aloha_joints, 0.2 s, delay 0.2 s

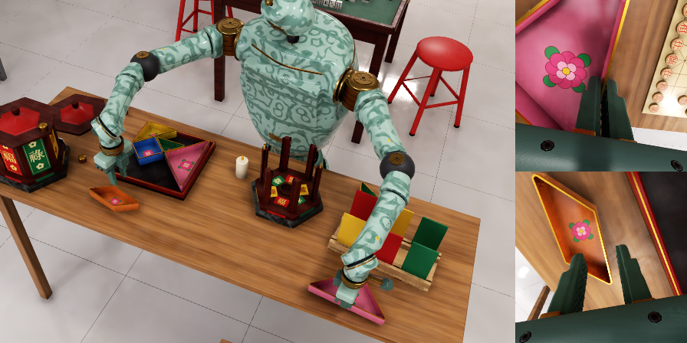R joints 101 29 -87 56 123 -111 -26, 662 -261 98, 0 0 -100, -100 2 0, 30. L joints 103 50 -106 49 128 -93 -58, 606 499 35, -1 0 -100, 100 10 -1, 4. Torso joints 217. Base. Camera 1392 645 1335, -59 -34 -73, -55 84 5
[1.791, 0.871, -1.842, 0.859, 2.238, -1.624, -1.018, 0.03, 1.770, 0.502, -1.513, 0.976, 2.144, -1.930, -0.451, 0.27, 0.217, 0.000, 0.000, 0.000]

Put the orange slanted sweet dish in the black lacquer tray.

[1.897, 0.799, -1.894, 0.898, 2.305, -1.703, -0.888, 0.00, 1.660, 0.461, -1.511, 0.934, 2.023, -1.793, -0.516, 0.27, 0.218, 0.000, 0.000, 0.000]
